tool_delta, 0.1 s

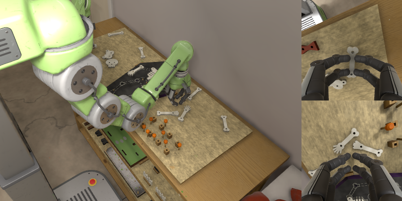R 127 834 807, 0 100 -1, -94 0 -35, 3, tips 18 -10 147, 18 9 147, -18 10 147, -18 -10 147. L -316 850 1210, 0 100 1, -25 0 97, 7, tips 18 13 130, 18 -11 130, -18 -11 130, -18 12 130. Base. Camera 893, 1 72 69, 100 -2 0

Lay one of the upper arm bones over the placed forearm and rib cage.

R500500500500500500499t500500500i500500500m500500499r500500500 L464467491500500507496t500499500i500503499m500503498r500495497 B500500500
